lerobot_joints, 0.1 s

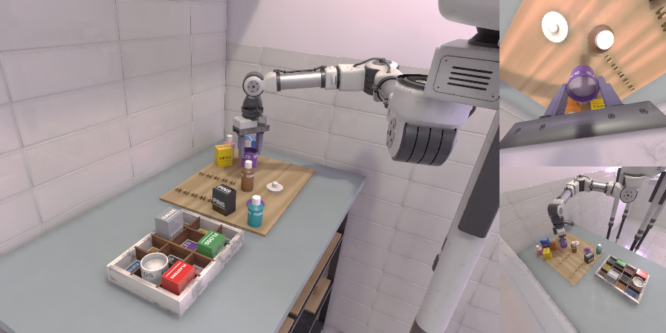R joints 65 97 -97 99 96 -82 -126, 742 -141 106, 0 0 -100, 36 93 0, 54. Torso joints 658. Base. Camera 140 711 562, 52 -74 -44, -80 -60 6
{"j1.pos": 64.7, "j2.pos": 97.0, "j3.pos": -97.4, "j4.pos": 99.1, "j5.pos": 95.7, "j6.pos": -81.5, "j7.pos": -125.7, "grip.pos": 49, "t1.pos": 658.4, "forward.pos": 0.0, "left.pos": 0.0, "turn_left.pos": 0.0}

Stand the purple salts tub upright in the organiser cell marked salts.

{"j1.pos": 64.4, "j2.pos": 101.1, "j3.pos": -92.8, "j4.pos": 100.9, "j5.pos": 100.3, "j6.pos": -85.2, "j7.pos": -123.4, "grip.pos": 40, "t1.pos": 657.4, "forward.pos": -0.3, "left.pos": 0.2, "turn_left.pos": 0.0}
